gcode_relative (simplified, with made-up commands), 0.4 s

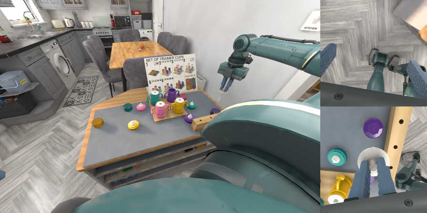R 268 -619 214, 0 0 -100, -100 3 0, 12. L 419 279 199, -1 1 -100, 11 -99 -1, 110. Base. Head -38 41. Camera 95 -52 512, 59 -47 -66, -62 -78 0

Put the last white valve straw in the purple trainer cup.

T1 G91 G1 X85.4 Y31.5 Z9.2 A0.0 B0.0 C0.0 S0.3
